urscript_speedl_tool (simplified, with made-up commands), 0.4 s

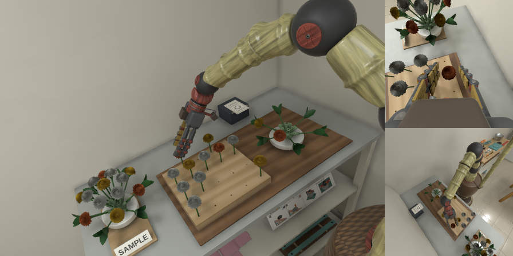R -180 603 715, -56 82 -14, -25 -1 97, 55. Base. Camera 761, -12 59 80, 98 20 0

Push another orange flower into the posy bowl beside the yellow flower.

speedl(in_tool([-0.036, 0.000, 0.051, 0.01, 0.02, -0.02]), a=5)
rq_move(148)
set_base([0.000, 0.000, 0.000])
